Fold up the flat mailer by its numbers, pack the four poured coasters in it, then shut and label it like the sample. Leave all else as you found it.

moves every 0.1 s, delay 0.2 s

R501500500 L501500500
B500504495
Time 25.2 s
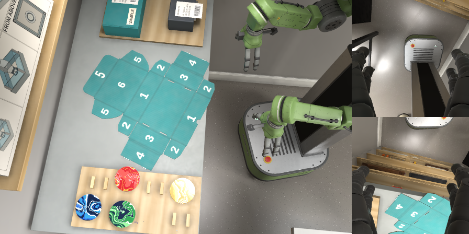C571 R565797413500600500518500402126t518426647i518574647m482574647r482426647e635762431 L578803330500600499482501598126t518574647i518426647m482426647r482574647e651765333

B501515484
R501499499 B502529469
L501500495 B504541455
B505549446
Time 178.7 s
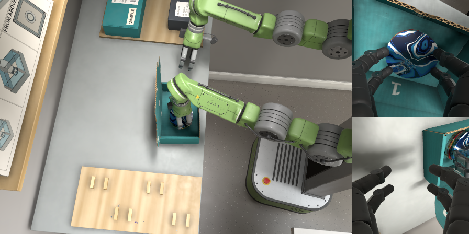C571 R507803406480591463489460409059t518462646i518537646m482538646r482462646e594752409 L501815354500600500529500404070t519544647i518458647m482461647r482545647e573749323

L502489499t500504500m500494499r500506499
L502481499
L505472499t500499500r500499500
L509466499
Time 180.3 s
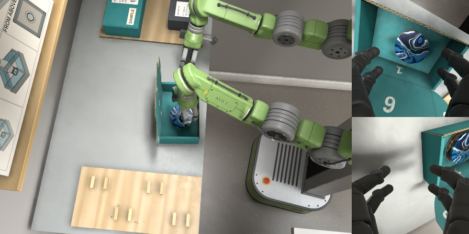C571 R508803404483591462487460409070t518457647i518542647m482542646r482458646e594752408 L504793354494600507539509408090t518553647i518447646m482447647r482553647e580745319

R510510485497502494500r500496500 L498469500515479511500t500496500i500512500m500512500r500488500
R508513489497501496500m500501500 L497469500515479511500t500496500i500511500m500511500r500489500
R506515494498500498500 L496469500515479511500t500493500i500505500m500505500r500495500
R503513497499500499500 L493470500513478512500t500492500i500504500m500504500r500496500
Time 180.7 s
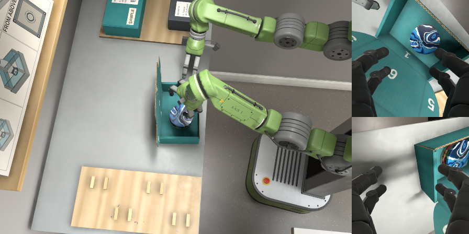C571 R512807398489590459482457411089t518447647i518552647m482553646r482448646e595753407 L503782354475594522559533426070t518545647i518459646m482459647r482540647e587747314

R502511499 L489470499510477512500t500499500m500503500
R501508500 L485471497507476512500t500496499i500511498m500511498r500489498
R502509500 L480473496506475513500t500496500i500501500m500501500r500499500
R502509499 L477475496505475513500t500495499i500505499m500505499r500495499
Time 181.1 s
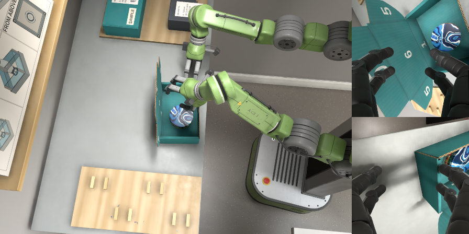C571 R513813397490590457481455412091t518447647i518554646m482554646r482447647e594755406 L498768354451583527571556457056t518538647i518466647m482466647r482534647e594751312

Ri500496501m500496501 L476479496504475512500t500490499i500510498m500510498r500490498
Ri500495501m500494501 L473495497503479512500t500498501i500497501m500497501r500503501
Ri500494502m500493502 L473513498501485512500t500500501m500494501
Ri500493502 L484520498500492510500t500503501
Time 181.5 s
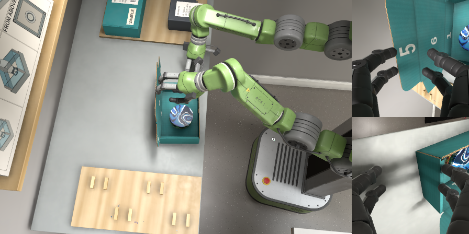C571 R513813397489589455482454413094t518447647i518557646m482557646r482447647e595755407 L488756352429570510569571489044t518533646i518473645m482473645r482527645e593751316

Ri500492502m500492502 L496519498500497508500
R502506498i500491502m500491502 L501512499500500505500t500501500
Ri500490502m500490502 L501504499
hold
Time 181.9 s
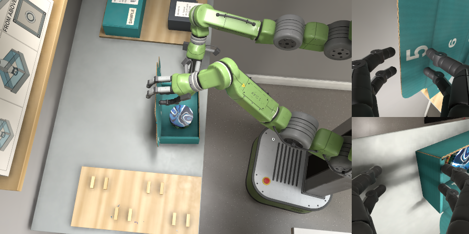C571 R513813397489588455482453413094t518447647i518557646m482557646r482447647e595755407 L481762351419559500559581500049t518532647i518468647m482468646r482532647e594757318

Ri500490501m500490501
Ri500490501m500489501
Ri500489501
Rm500489501 L499501500
Rm500489501 L498501501
Ri500489501m500488501
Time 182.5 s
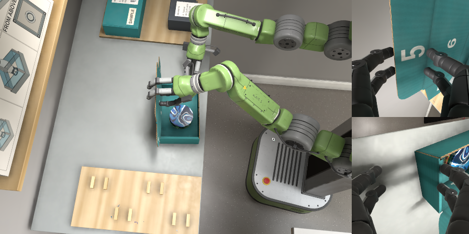C571 R513813397489588454482453413092t518447647i518555646m482555646r482447647e594755407 L481763351418557500557582500050t518533647i518467647m482467646r482533647e595758317

L500501500
Rm500488501
Rm500488501
L501502500500499506500
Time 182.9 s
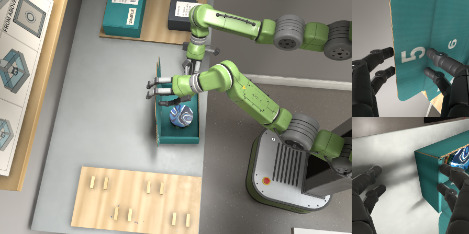C571 R513813397489588454482453413091t518447647i518554646m482555646r482447647e594755407 L481764352418557500557582499050t518533647i518467647m482467646r482533647e594758318

Ri500489501m500487501 L503506500500499515500
Ri500489502 L507507499500500523500
L509506498500500528500
L509506499501500530500
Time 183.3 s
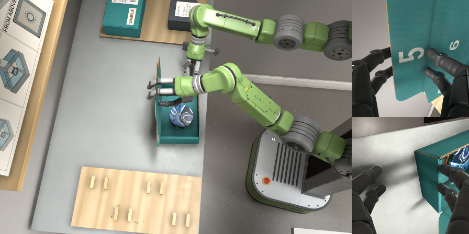C571 R513813397489588454482453414090t518447647i518554646m482554646r482447647e594755407 L481765352413549500549587500050t518533647i518467647m482467646r482533647e598763317

Rm500487501 L508506499501500530500
L507509499500500529500
L505511499500500528500
L503514499500500525500i500502499m500503500
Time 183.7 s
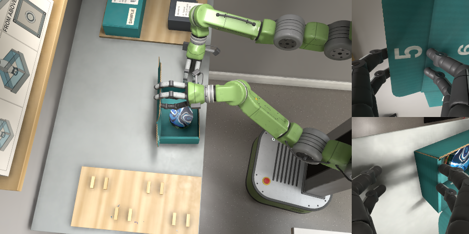C571 R513813397489588455482453414090t518447647i518553647m482554646r482447647e594755407 L484766351400509500509600501051t518533647i518466647m482466647r482533647e610779312

Rm500487501 L501519499499500521500i500503499
L500525499499500515500i500505499m500505499r500502500
L499530500t500503500i500507499m500508499r500502500
Ri500490501 L500530500500500498500i500508499m500508499r500501500
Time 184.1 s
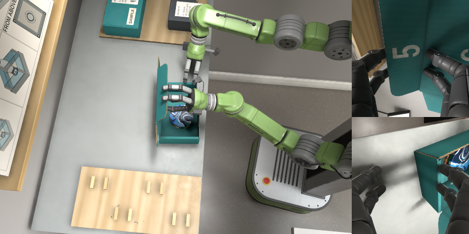C571 R513813397489588455482453413090t518447647i518553647m482553647r482447647e594755407 L486769351404473500473596500053t519531646i518462647m482462647r482532647e612791311

L503528500500500491500t500501500i500508499m500508499
L507526500500500487500
L513522499500500484500t500499500i500508499m500508499
L514516500500500486500i500508499m500508499
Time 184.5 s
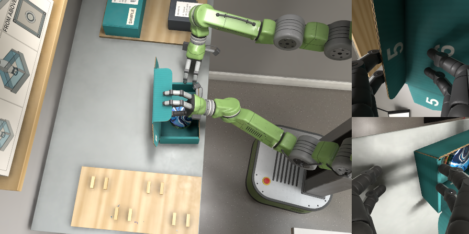C571 R513813397489588454482453414090t518447647i518553647m482553647r482447647e594755407 L487780351404473500473596500054t519534646i518464646m482464647r482533647e612794310

L508509500500501492500i500508499m500508499
Ri500490500 Lm500508499
hold
L499503500
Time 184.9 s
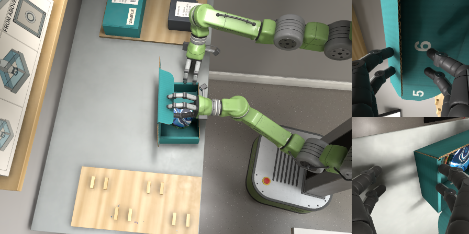C571 R513813397489588455482453414090t518447647i518553647m482553647r482447647e594755407 L492787351400490500490600500050t519533646i518467646m482467647r482533647e617793308

Ri500491501
L501502499500499499500t500503500i500502500m500503499r500503500
L507499497500499496500t500508500i500495500m500496500r500508500
Ri500491501 L514493495500500492500t500513500i500487500m500487500r500513500
